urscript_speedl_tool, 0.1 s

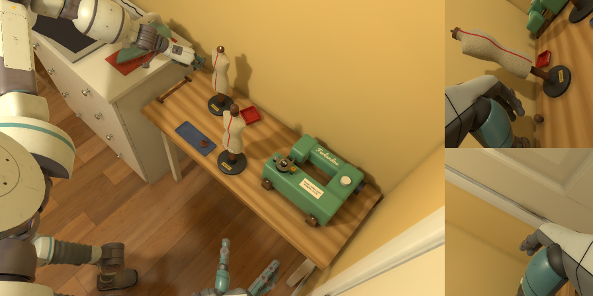R 74 908 219, 41 -12 90, 91 -1 -41, 119, tips 21 -14 152, 30 130 154, 6 130 155. L -131 1029 1062, 25 87 43, -95 14 27, 40, tips 21 -28 153, 34 -88 155, 9 -89 155. Base. Camera 1930, 0 85 53, 100 0 0

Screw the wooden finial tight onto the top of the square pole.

speedl(in_tool([0.000, 0.000, 0.000, 0.00, 0.00, 0.00]), a=5) # right
rq_move(0) # right
set_thumb([0.000, 0.000, 0.000]) # right
set_index([0.000, 0.000, 0.000]) # right
set_middle([0.000, 0.000, 0.000]) # right
speedl(in_tool([0.001, -0.014, 0.049, -0.05, 0.08, 0.20]), a=5) # left
rq_move(169) # left
set_thumb([0.000, 0.000, 0.000]) # left
set_index([0.000, 0.000, 0.000]) # left
set_middle([0.000, 0.000, 0.000]) # left
set_base([0.000, 0.000, 0.00])
